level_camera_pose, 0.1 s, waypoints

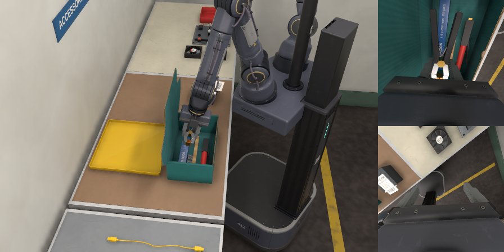R 259 909 1830, 0 100 0, 63 0 78, 110. L 1 1056 1124, -20 98 3, 97 21 -12, 37. Base. Camera 1199, 0 67 74, 100 0 0
R565727708500600500563500578110 L500764531480598503597521488037 B500500500

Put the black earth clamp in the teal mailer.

R565727707 L500764531479598503597521488000
